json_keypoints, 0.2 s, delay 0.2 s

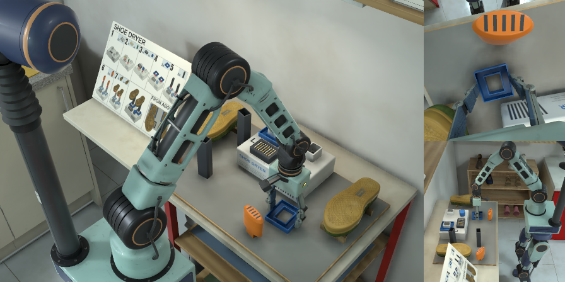R 461 -85 37, 1 1 -100, -7 100 1, 81. Base. Camera -342 -641 1187, 51 54 -67, 71 -71 -3
{"arm": {"points": [460.5, -86.0, 156.9, 464.6, -135.3, 36.5, 457.6, -34.5, 37.4]}, "base": [0.0, 0.0, 0.000]}

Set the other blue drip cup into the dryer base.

{"arm": {"points": [463.4, -85.7, 222.4, 467.3, -132.7, 102.0, 460.7, -36.6, 102.8]}, "base": [0.1, 0.0, 0.000]}
